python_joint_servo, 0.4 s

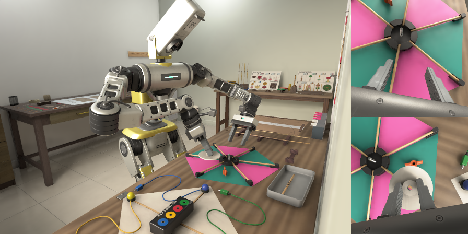R joints 68 39 -87 129 -130 72 47, 370 -40 90, 33 33 -88, 70 -71 0, 27. L joints 28 64 -43 119 -89 69 -56, 344 182 64, -3 -56 -83, -100 7 -1, 61. Torso joints 348. Base. Camera 877 -643 419, -74 63 -24, 66 75 -3
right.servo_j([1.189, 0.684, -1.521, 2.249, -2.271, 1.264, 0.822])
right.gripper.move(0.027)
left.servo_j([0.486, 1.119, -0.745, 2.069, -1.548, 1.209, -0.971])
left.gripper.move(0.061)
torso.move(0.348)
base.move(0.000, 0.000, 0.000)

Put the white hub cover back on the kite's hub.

right.servo_j([1.192, 0.353, -1.541, 2.060, -2.323, 1.350, 0.939])
right.gripper.move(0.019)
left.servo_j([0.362, 1.247, -0.685, 2.011, -1.514, 0.993, -0.877])
left.gripper.move(0.073)
